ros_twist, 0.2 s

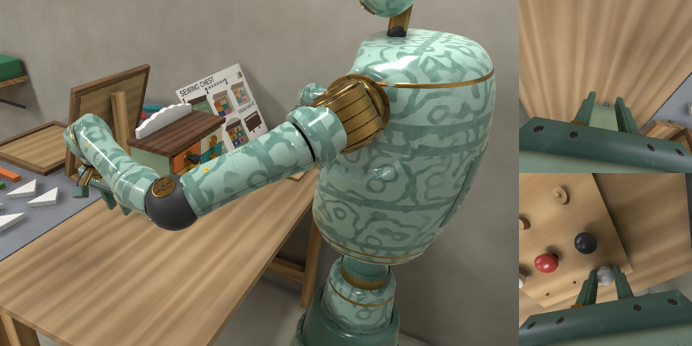R 361 -414 34, -10 1 -99, -18 -98 1, 28. L 521 337 144, 2 -26 -97, 100 8 0, 35. Base. Camera -162 887 716, 43 -76 -49, -86 -51 5

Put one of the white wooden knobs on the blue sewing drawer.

right_twist: {linear: {x: 0.000, y: 0.000, z: 0.000}, angular: {x: 0.00, y: 0.00, z: 0.00}}
right_gripper: {position: 0.000}
left_twist: {linear: {x: 0.000, y: 0.000, z: 0.000}, angular: {x: 0.00, y: 0.00, z: 0.00}}
left_gripper: {position: 0.035}
cmd_vel: {linear: {x: 0.000, y: 0.000}, angular: {z: 0.00}}
